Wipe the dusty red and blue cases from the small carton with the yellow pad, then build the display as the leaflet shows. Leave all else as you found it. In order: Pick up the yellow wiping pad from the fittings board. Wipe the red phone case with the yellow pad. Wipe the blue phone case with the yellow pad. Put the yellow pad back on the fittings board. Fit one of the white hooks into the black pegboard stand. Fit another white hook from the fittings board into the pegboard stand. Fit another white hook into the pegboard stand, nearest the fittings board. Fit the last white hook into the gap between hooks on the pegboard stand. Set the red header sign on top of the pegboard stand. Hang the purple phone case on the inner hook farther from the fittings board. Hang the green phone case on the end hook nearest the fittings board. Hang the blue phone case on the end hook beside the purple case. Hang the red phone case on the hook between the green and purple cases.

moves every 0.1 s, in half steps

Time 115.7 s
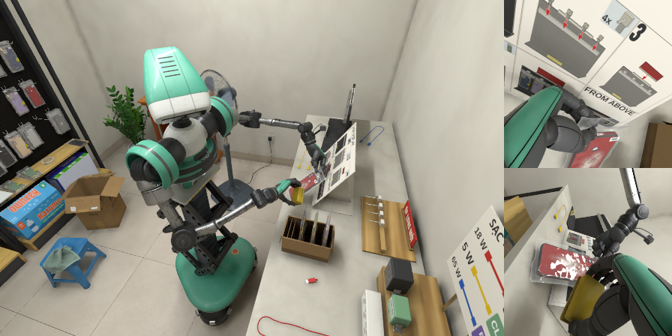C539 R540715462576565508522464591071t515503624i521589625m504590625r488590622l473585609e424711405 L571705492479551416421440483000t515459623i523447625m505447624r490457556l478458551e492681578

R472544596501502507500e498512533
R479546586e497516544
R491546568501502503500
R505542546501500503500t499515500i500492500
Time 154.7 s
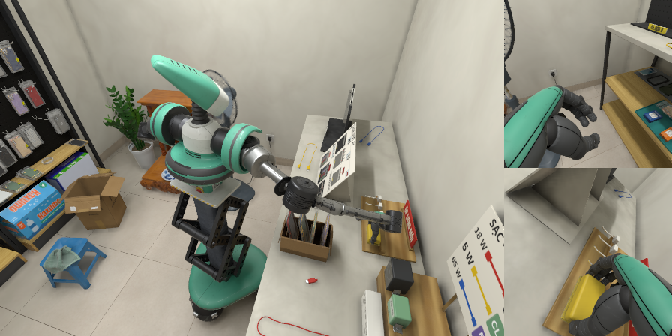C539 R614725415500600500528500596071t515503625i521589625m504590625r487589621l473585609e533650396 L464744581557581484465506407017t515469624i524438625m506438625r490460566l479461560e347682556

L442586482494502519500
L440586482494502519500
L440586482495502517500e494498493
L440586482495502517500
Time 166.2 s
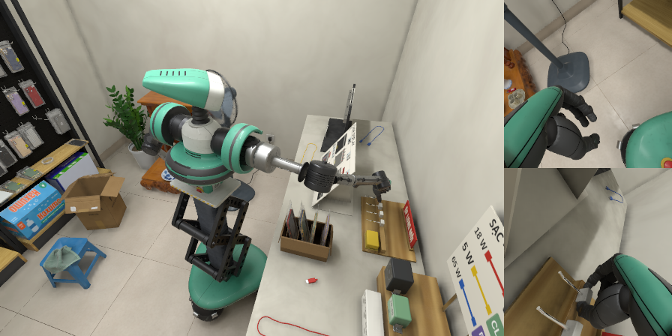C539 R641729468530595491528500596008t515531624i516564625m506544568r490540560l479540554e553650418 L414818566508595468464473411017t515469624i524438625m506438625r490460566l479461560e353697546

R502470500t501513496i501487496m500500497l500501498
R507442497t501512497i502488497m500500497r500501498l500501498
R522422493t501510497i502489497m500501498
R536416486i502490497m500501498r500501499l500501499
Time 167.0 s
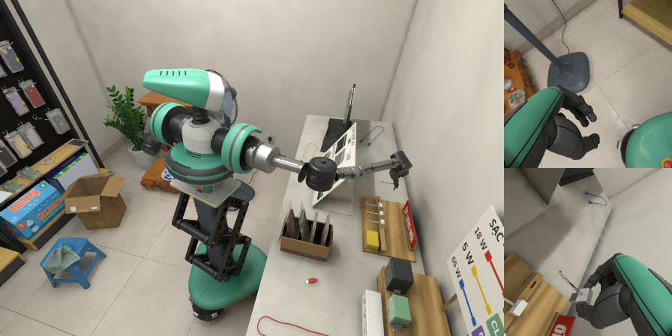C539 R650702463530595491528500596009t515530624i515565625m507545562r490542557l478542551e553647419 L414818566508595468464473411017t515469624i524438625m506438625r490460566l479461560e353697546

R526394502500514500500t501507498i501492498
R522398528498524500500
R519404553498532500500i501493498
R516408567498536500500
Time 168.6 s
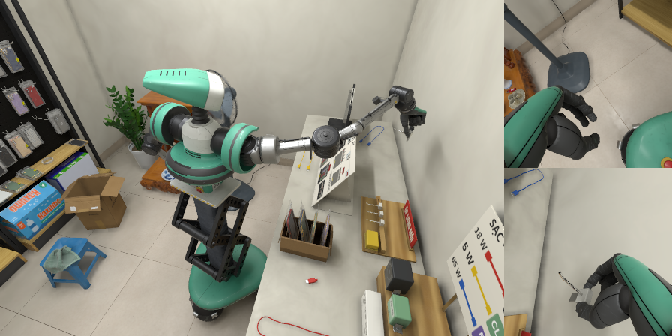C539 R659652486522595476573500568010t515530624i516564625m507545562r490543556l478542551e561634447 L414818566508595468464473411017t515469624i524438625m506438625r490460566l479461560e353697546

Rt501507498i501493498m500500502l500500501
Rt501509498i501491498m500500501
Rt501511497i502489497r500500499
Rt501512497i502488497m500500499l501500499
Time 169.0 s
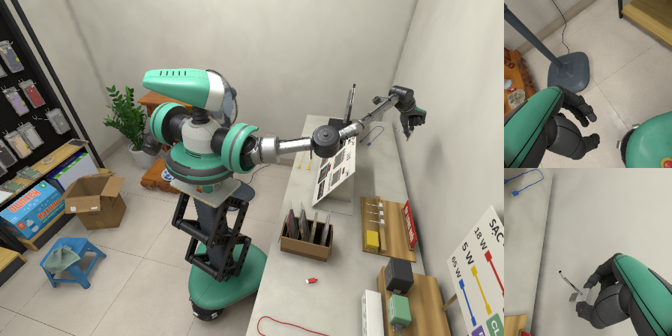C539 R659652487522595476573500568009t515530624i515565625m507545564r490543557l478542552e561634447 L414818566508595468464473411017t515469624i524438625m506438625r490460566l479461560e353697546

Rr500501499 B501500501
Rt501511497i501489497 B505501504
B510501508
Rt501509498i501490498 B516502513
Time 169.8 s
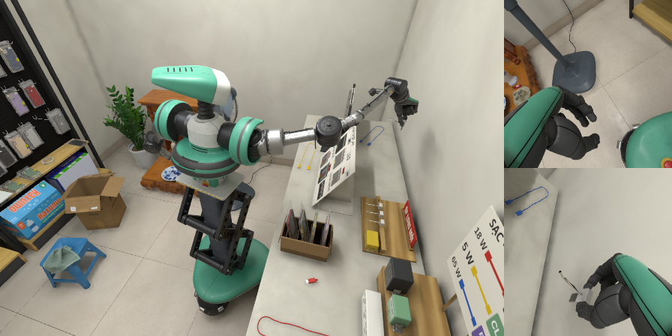C539 R663652509523595478569500573009t515530624i515564625m507545563r490543556l479542551e568634467 L413818574509595469469473409017t515469624i524438625m506438625r490460566l479461560e353697551

Rt501504499i501496499m500500502r500499502l500499502 B537506530
Rt500503499m500499503r500499503 B540506533
Ri500497499m500499504r500499503l501499502 B543507535
Rt500504499i500496499l501499502 B545507537
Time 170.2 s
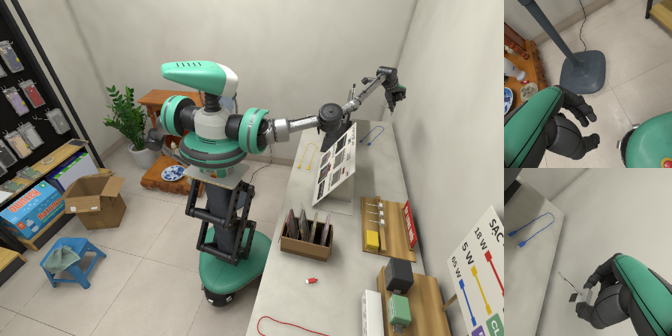C539 R666652549525595480561500579010t515529624i515565625m507544566r490542559l478541553e576634495 L410818588513595470479473406017t515469624i524438625m506438625r490460566l479461560e354697559

Rt501506499i501494499 B546508538
Rt501509498i501491498m500501499r500501499l500500499 B546508538
Rm500501498r500501498 B546508537
Rm500500497r500501497l500501498 B545507537
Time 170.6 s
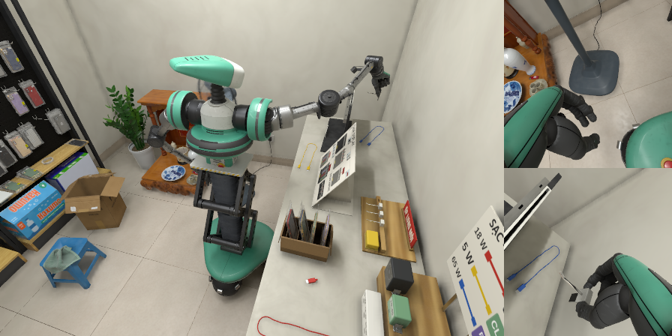C539 R664652593527595483552500586009t515530624i515565626m507544566r490542559l479540553e580634528 L406818602516595472490473404017t515469624i524438625m506438625r490460566l479461560e353697567

Rt500506499i501493498m500500498 B544507536
Ri501494498r499500500 B542506534
Rt500505499i501495499m500500501l500500501 B539506532
Rt500505499i500496499m500500502r500499502 B536506529
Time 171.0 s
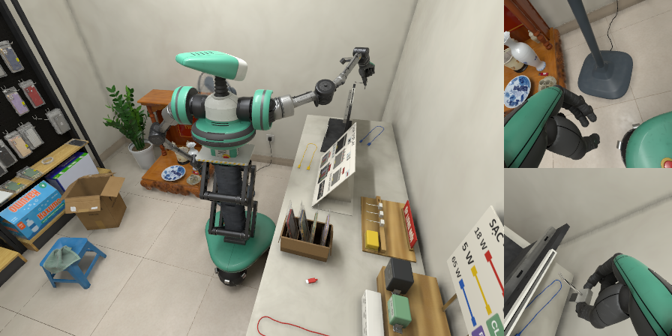C539 R658652632529595486543501590010t515529624i515564625m507544564r490542558l478541552e582634559 L401818615519595473499473404017t515469624i524438625m506438625r490460566l479461560e352697574

Rm500500503l501499502 B533505526
B528504523
Rt501504499r500500501 B523503520
Ri501496499m500500502r500500501l500500501 B518503515
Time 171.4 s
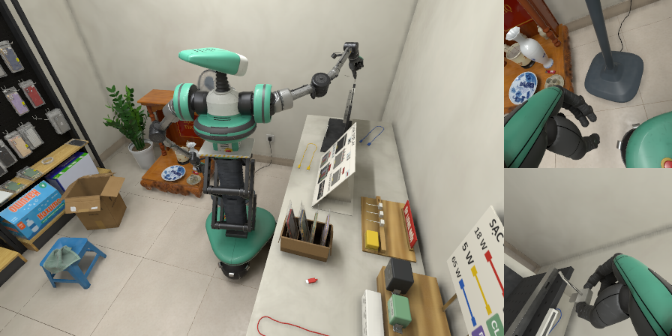C539 R652652658530595488536501593010t515529624i515565625m507544567r490541560l479540554e581634580 L396818623520595475506473404017t515469624i524438625m506438625r490460566l479461560e350697579

Rr500500501 L500498497500500500500 B514502511
Rt500504499r500500501l500500501 B508501506
Rt500506499i501494499
Rt500507498i501493498m500500499r500500499l500500499
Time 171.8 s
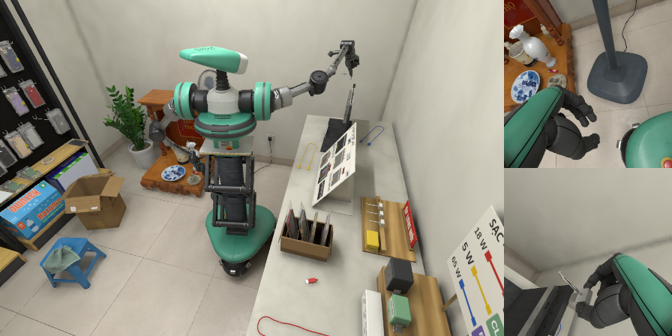C539 R650652666530595488534501594010t515530624i516565625m507544569r490541561l478540555e580634586 L395818626521594475508473404017t515469624i524438625m506438625r490460566l479461560e350697581

Rm500500498r500500498 L501498498
Rt500506499l500501498
Rm500500498
Rt501509498i501491498m500501498r499501498
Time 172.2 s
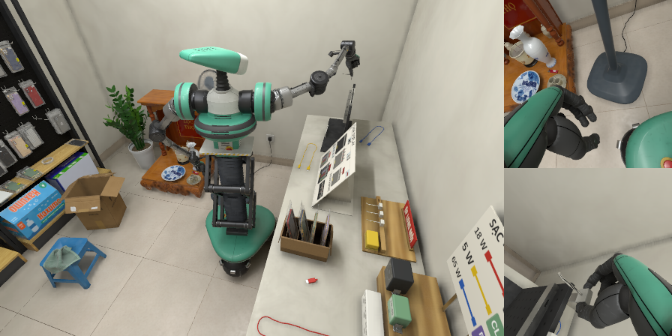C539 R650652665530595489534500594010t515529624i516564625m507544567r490541559l478541553e580634586 L395818625521595475508473404017t515469624i524438625m506438625r490460566l479461560e350697581

Ri501492498m500501498l500501498
Rt501508498i501493498m500501498r500501498
Rt501506498i501494498
Rt501506499i500495499m500499500r500500501l501499501
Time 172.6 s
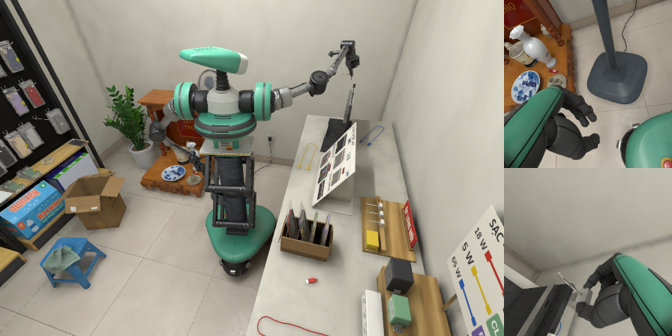C539 R650652665530595489534500594010t515530624i516564625m507545564r490543557l478542551e580634586 L395818625521595475508473404017t515469624i524438625m506438625r490460566l479461560e350697581

Rm499499501 E499500
Rm499499502 E487511
E461536
Rm500500501l500500501 E432565
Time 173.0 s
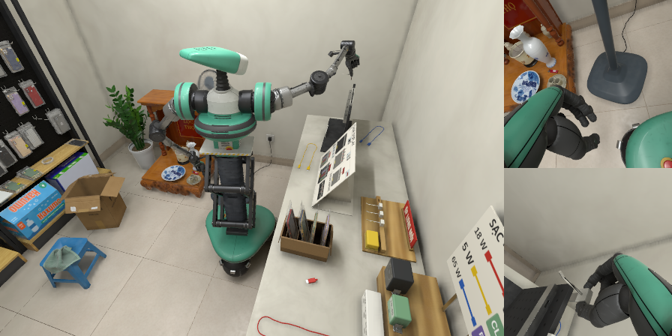C539 R650652665530595489534500594009t515530625i515565625m506544565r490542558l478541553e580634586 L395818625521595475508473404017t515469624i524438625m506438625r490460566l479461560e350697581

E412584
E414583
E438560
hold
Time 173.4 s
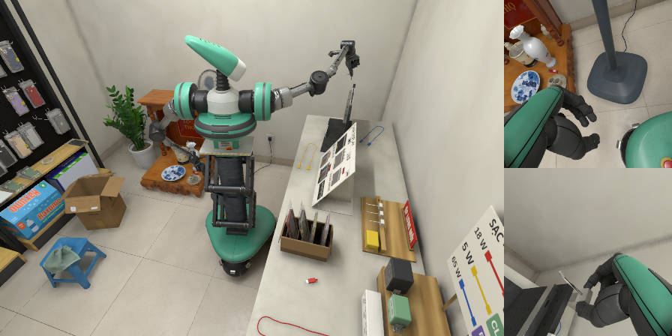C539 R650652665530595489534500594009t515530625i515565625m506544566r490542558l478541553e580634586 L395818625521595475508473404017t515469624i524438625m506438625r490460566l479461560e350697581

hold
hold
hold
hold
hold
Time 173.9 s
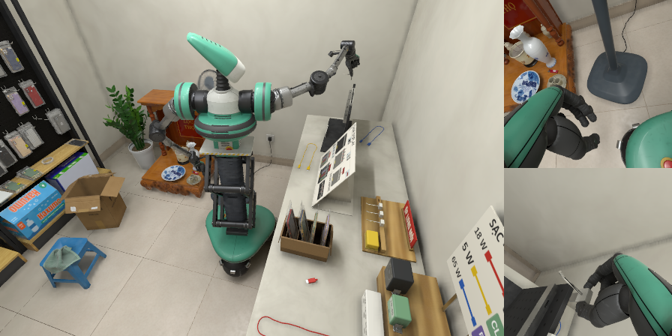C539 R650652665530595489534500594009t515530625i515565625m506544566r490542558l478541553e580634586 L395818625521595475508473404017t515469624i524438625m506438625r490460566l479461560e350697581

R495538497
R491576494t500504499i501495499m500500501r500499501
R503586488502502500500t499503499i500496499m500500502r500499502l501499501
R516568487t499502499m500500503r500499502l501499502
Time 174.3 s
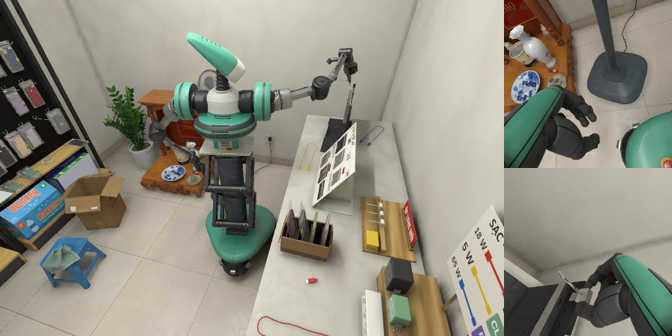C539 R649662664531594488534500594009t515530625i515565625m506544566r490542559l478541554e583640580 L395818625521594475508473404017t515469624i524438625m506438625r490460566l479461560e350697581

R515542491i500497499m500500503r500499502
R504520499m500500503r500500502l500500502
Rt501505499i501496499
Rt501508498i501492498m500500499r500500499l500501500
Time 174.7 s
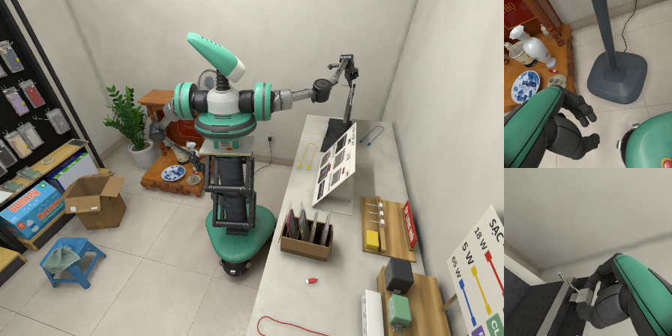C539 R651670663530595489535500594010t514529624i515565625m506543570r490541562l478540556e584642578 L395818625521595475508473404017t515469624i524438625m506438625r490460566l479461560e350697581

Rt501510498i501490498m500500497r500500497l501501498
R500500498
R500500498500500502500m500500497r500501497l500501498
R506504493503498505500t501507498i501492498m500500497l500500498
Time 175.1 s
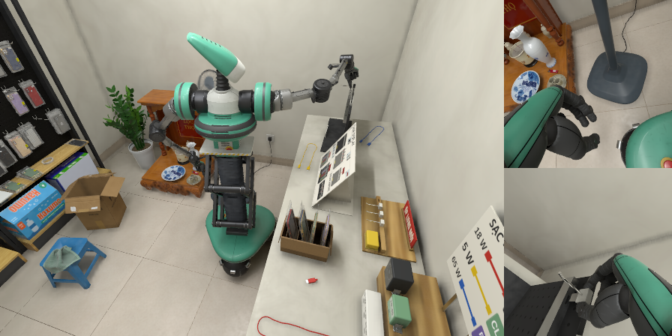C539 R651670663530595489535500594009t515530625i515564625m507543567r490541559l479541554e584642578 L395818625521595475508473404017t515469624i524438625m506438625r490460566l479461560e350697581

R509508490504496507500t501505499i501494499m500501498l500500498
R508510492505498505500t501504499i501496499m500501500l501500500
R503508497t500503499i500497499m500500502r500500502l500500501
R500508500i500497499m500500504r500499503l500499502
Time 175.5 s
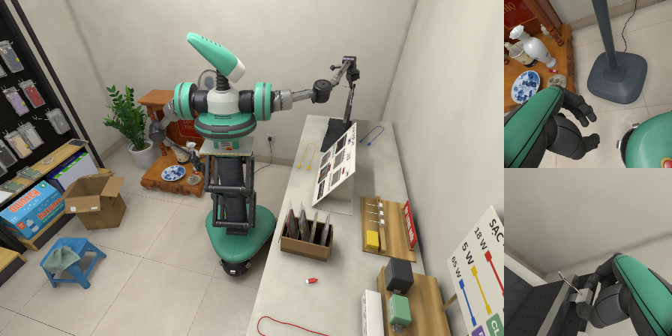C539 R652672662527596492534498594010t515529625i515565626m507544565r490542558l479541553e584642577 L395818625521595475508473404017t515469624i524438625m506438625r490460566l479461560e350697581

R500508500t500502499i500498499m500500504r500499503l500499503
R500510500t500504499i501496499m500500503r500499503
R500510500t500506499i501494499r500500501
R500508500t501510498i502490498m500500499r500501499l501500499
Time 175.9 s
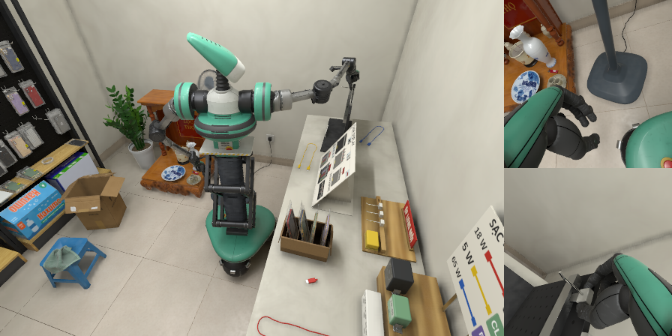C539 R652673662527596492534498594010t515530624i515565625m507544569r490541562l478540556e584643577 L395818625521595475508473404017t515469624i524438625m506438625r490460566l479461560e350697581

Rt502512497i502488497m500500497r500500497l501501498
Rt501511498r500500497
Rt501509498i501491497m500500497r500501497l500501498
Rt501507498i500492498m500500497l500500498
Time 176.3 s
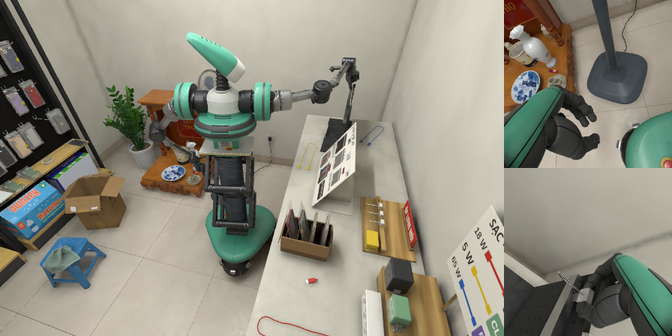C539 R652673662527596493534498594009t515530624i516564625m507544566r490541559l479541554e584643577 L395818625521595475508473404017t515469624i524438625m506438625r490460566l479461560e350697581

R502498500t501506499i500494499m500501498l500500498
R502492500t501505499i501495499m500501500l500500499
R500490500501500504500m500500502r500500501l500500501
R498494500504500507500t501504499i501496499
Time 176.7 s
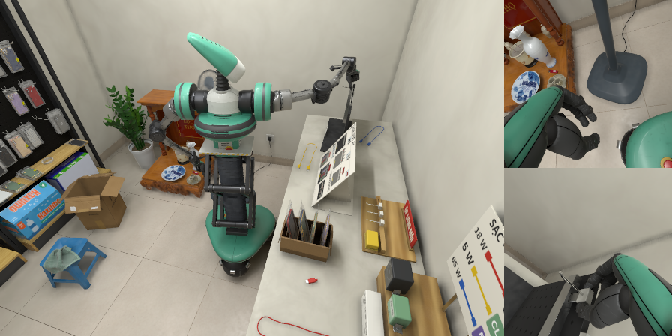C539 R652672662526596492534498594010t515530625i515565626m507544565r490542558l478541552e584642577 L395818625521595475508473404017t515469624i524438625m506438625r490460566l479461560e350697581

R498496500t500503499m500499503r500499502l501499502
Ri500497499m500500503r500499503l501499502
Rm499500503l501499503
Rt501505499i500496499l500500502
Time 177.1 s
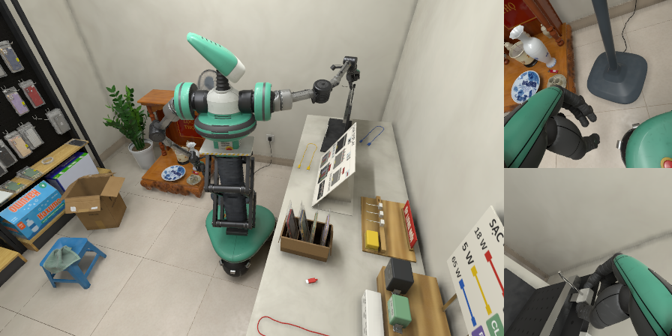C539 R652672662523597494534498594010t515529624i515565625m507544568r490541561l479540555e584642577 L395818625521595475508473404017t515469624i524438625m506438625r490460566l479461560e350697581

Rt501507498i501492498m499500500l500501500
Rt501509498i501491498m500500497r499501498l500501498
Rr499500497
R500498498i501491498m501500497r500500497l500501498
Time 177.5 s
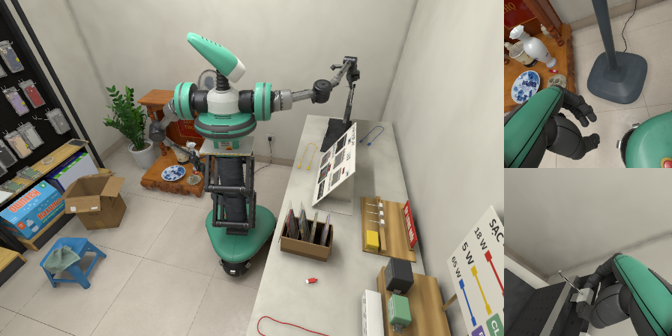C539 R652672662524597494534498594009t515530624i515565625m506544567r490542560l479541554e584642577 L395818625521595475508473404017t515469624i524438625m506438625r490460566l479461560e350697581

Rm500500497r500501497l500501498
Rt501507498i501493498m500501498
Rt501506499r500501499
Rt501505499i501495499m500500501r500500501l501499500
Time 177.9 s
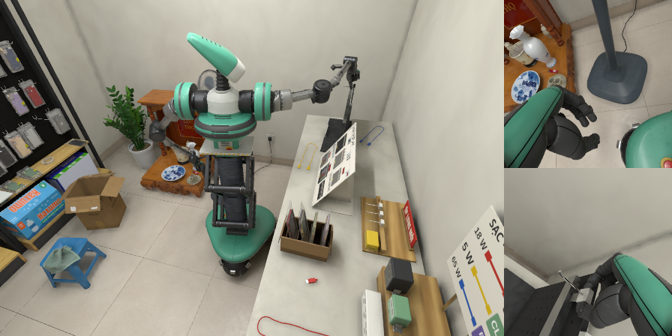C539 R652672662524597494534498594010t515530624i515565625m506544564r490542557l478542552e584642577 L395818625521595475508473404017t515469624i524438625m506438625r490460566l479461560e350697581

R500500500t500505499m500500502l501499501
R502502500499500498500m500500503r500499502
R502504500t500505499m500500502l500500501
R501508502t500504499i500495499m500500502l500500501
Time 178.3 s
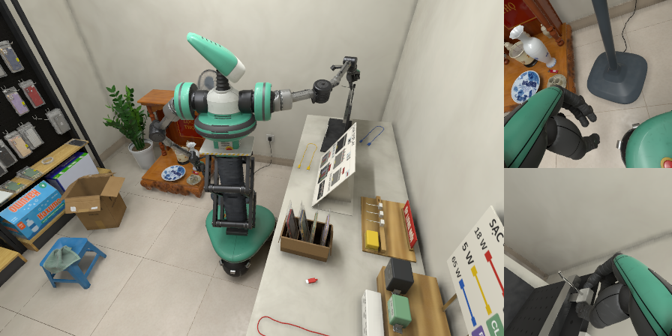C539 R653672662524597494534498594010t515530624i516565626m506544566r490542559l479541553e584642577 L395818625521595475508473404017t515469624i524438625m506438625r490460566l479461560e350697581

R500510500i500496499r500500501l500499501
R500510500m500500502r500500502l501499502
R500508498t500503499
Rt501504499
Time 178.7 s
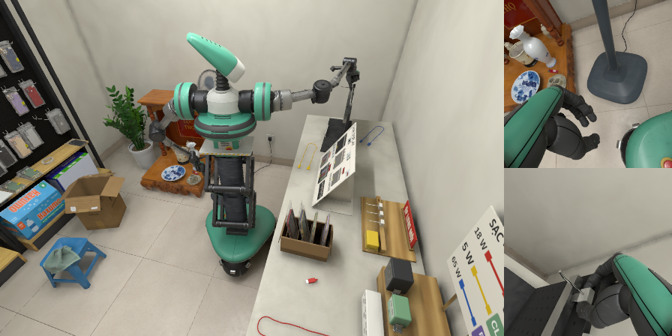C539 R652674662525597494534498594010t515530624i515565625m507544568r490541561l479540555e584643577 L395818625521595475508473404017t515469624i524438625m506438625r490460566l479461560e350697581

R502506499t501505499i501493498
Rt501507499i501492498m500500499r500500499l500501499
Ri501491498m500500497r500501497l500501498
R502500499t501509498i501490498
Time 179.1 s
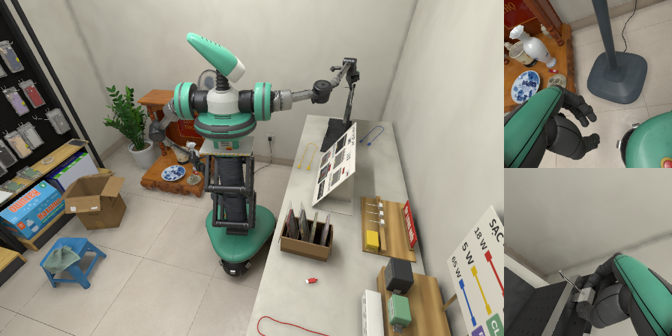C539 R652674662525597494534498594009t515530624i515565625m507544567r490542560l479541554e584643577 L395818625521595475508473404017t515469624i524438625m506438625r490460566l479461560e350697581

R502494499m500500497r500501497l500501498
R500490500500500502500t501507498i501492498m500501498l500501498
R498492500503500505500t501505499i501494499
R498496500502502507500t501504499i501496499m500500501r500500501l500499500
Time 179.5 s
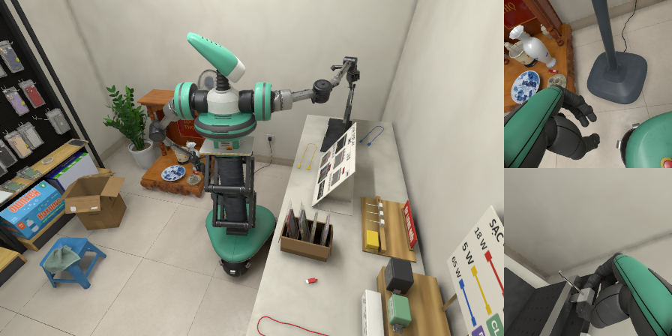C539 R652673662523597494534498594010t515530624i515565626m507545564r490543557l478542552e584642578 L395818625521595475508473404017t515469624i524438625m506438625r490460566l479461560e350697581

Rt501503499m500499503r500499502l501499502
Ri500497499m500499504r500499503l501499503
Rt500502499i500498499m500500504r500499503l501499503
Rt500504499i500497499r500499503
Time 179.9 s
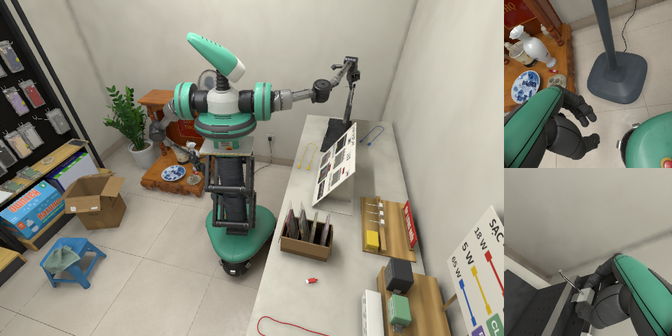C539 R652673662521598494535498594010t516529624i515565625m507544568r490541560l479540555e584642578 L395818625521595475508473404017t515469624i524438625m506438625r490460566l479461560e350697581

R498498500500498498500t500507499i501493499m500500501r500500501
R498498500501498496500t500511498i501489498m500500498r499501498l500501499
R498500500t501512497i502488496m500500497r499500497l500500498
R500506500500500498500t500509498i501490497m500500497r500500497l500500498
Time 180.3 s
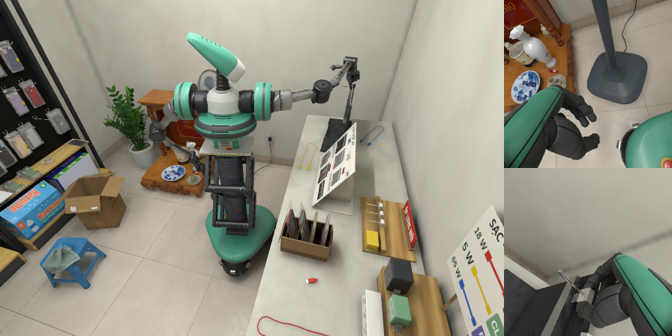C539 R652672662523597495534497594009t515530624i515564626m507544567r490542560l479540555e584643577 L395818625521595475508473404017t515469624i524438625m506438625r490460566l479461560e350697581

R500510500t500506498i501493498m500500497r500501497l500501498
R500510500t500505499i501495499m500500499r500501499
R500508500t501504499i501496499m500500501
Rr500499502l501499501
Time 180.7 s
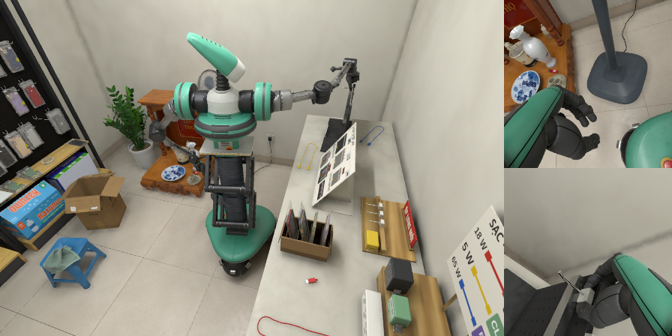C539 R652675662523597495534497594010t515529624i515565625m507544565r490542558l478541553e584643576 L395818625521595475508473404017t515469624i524438625m506438625r490460566l479461560e350697581

Rt500504499i500496499m500500502r500499502l501499502
Rm499500502r500499502
Rt500505499i500495499r500500501
R500502500t501506499
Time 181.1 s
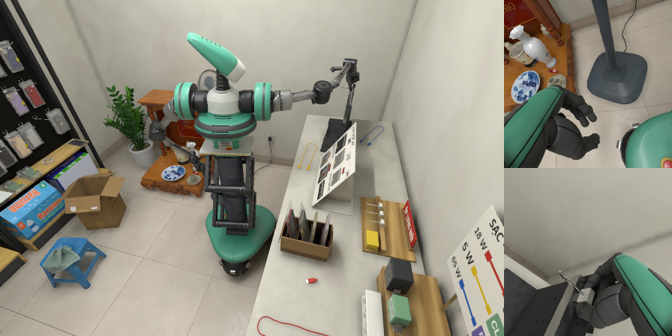C539 R652675662523597495534497594010t515529624i515565625m506544567r490541560l479540554e584643576 L395818625521595475508473404017t515469624i524438625m506438625r490460566l479461560e350697581

R500510500
R498518500t500505499
R500520500t500504499i501495499
R500516500t500503499i501496499
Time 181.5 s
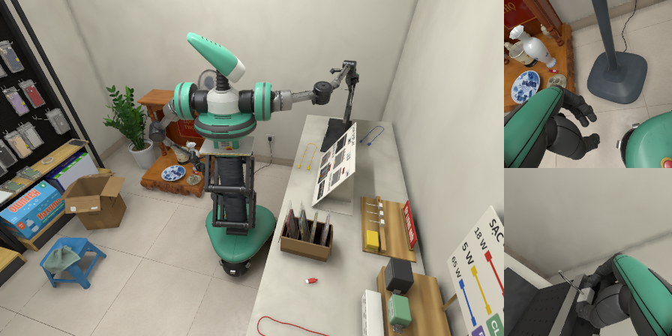C539 R652678662523597495534497594009t515530625i515565626m506544568r490541560l479540555e584644576 L395818625521595475508473404017t515469624i524438625m506438625r490460566l479461560e350697581

Rt500502499m500500501r500500501l500500501
Rm500500502
Rt501505499i500494499
Rt501508499i501491498m500500499r500500499l500500499
